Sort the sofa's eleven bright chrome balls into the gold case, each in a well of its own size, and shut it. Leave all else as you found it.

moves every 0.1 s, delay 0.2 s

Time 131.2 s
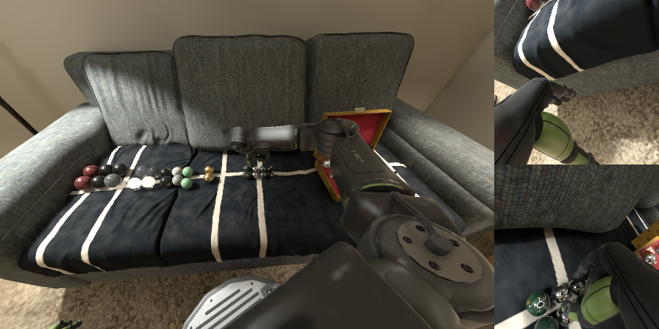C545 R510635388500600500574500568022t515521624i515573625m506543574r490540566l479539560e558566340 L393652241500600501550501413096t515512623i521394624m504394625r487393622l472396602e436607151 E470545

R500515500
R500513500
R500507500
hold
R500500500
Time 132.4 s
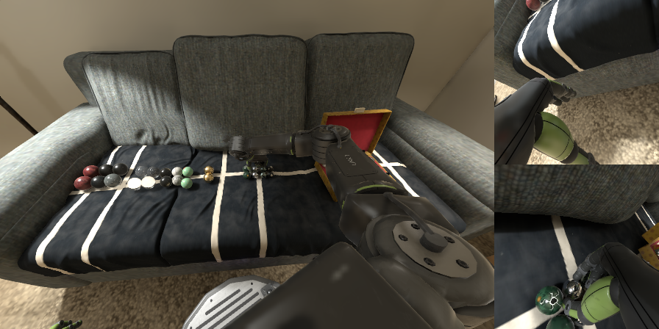C545 R510643388500600499574500568016t515525624i515569625m506543574r490540566l478539560e556570340 L393652241500600501550501413096t515512623i521394624m504394625r487393622l472396602e436607151 E470545

Rt503532487m500500497r500500497
Rt503530488m500500497r500500497l501500497
Rt503528490i504471489m500500497r500500497
Rt503526491i504473490m500500497r500500497l501501498
R500498500t502520493i504479493m500500497r500500497l500500498
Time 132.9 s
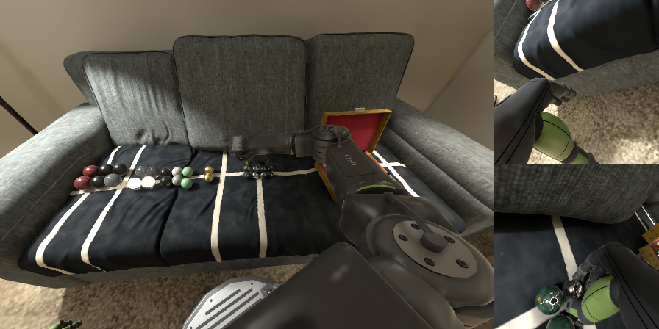C545 R510643388500600499574500568013t515528624i515568625m506543569r490540561l479539556e556570340 L393652241500600501550501413096t515512623i521394624m504394625r487393622l472396602e436607151 E470545

R500489500t501517495i503482495m500500497l500500498
R501479499t501514496i503485496m500500497r500501497l500500498
R508475494t501513497i502486497m500500497l500501498
R518476486500499500500t501513497m500501498
R528479478t501516495i502483495r500501499l500501499
